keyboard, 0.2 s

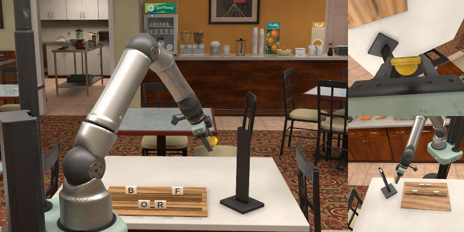R 138 485 1688, 43 84 33, 8 -40 91, 61. Base. Camera 729, 0 22 98, 100 1 0

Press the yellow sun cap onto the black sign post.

> d15 r23 s7 k1 q4 l8 x12
